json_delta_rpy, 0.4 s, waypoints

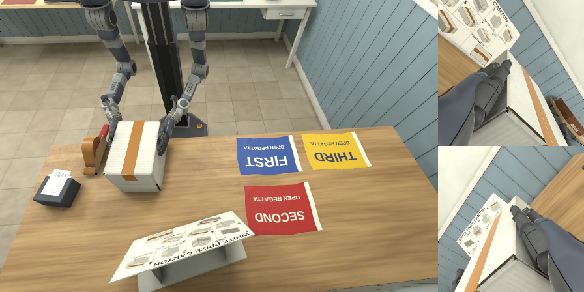R 530 -98 961, 43 90 -1, 90 -43 0, 31, tips 55 104 75, 27 144 95, 4 155 100, -18 145 96, -40 123 85. L 533 -22 959, 39 -92 0, -92 -39 0, 30, tips 55 -104 75, 27 -144 96, 4 -154 101, -18 -145 97, -40 -124 84. Base. Camera 1102 243 1745, -54 6 -84, 5 100 3

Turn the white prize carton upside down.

{"right": {"position": {"x": 3.7, "y": 11.9, "z": 24.6}, "rotation": {"roll": 0.3, "pitch": 4.1, "yaw": 1.8}, "grip": 0.27, "thumb": {"thumb_x": 0.0, "thumb_y": 0.2, "thumb_z": 0.2}, "index": {"index_x": -0.6, "index_y": -4.3, "index_z": 5.3}, "middle": {"middle_x": 0.2, "middle_y": -4.5, "middle_z": 4.3}, "ring": {"ring_x": 0.3, "ring_y": -3.1, "ring_z": 3.3}, "little": {"little_x": 0.0, "little_y": 0.1, "little_z": 0.2}}, "left": {"position": {"x": 2.6, "y": -2.1, "z": 24.2}, "rotation": {"roll": 0.1, "pitch": 3.8, "yaw": -1.3}, "grip": 0.28, "thumb": {"thumb_x": -0.9, "thumb_y": -0.5, "thumb_z": 0.0}, "index": {"index_x": -0.2, "index_y": 3.0, "index_z": 2.3}, "middle": {"middle_x": -0.1, "middle_y": 4.3, "middle_z": 5.1}, "ring": {"ring_x": 1.0, "ring_y": 2.0, "ring_z": 2.0}, "little": {"little_x": -0.2, "little_y": -1.3, "little_z": -1.1}}, "base": {"forward": 0.1, "left": 0.0, "turn_left": 0.0}}
